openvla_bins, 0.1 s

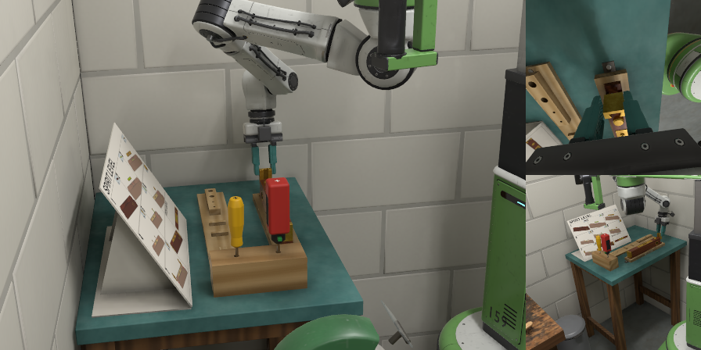R 5 -14 1921, 6 99 15, 99 -7 12, 32. Base. Camera 1549, -3 -94 -35

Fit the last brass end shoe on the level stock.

128 130 129 128 128 128 64 128 128 128
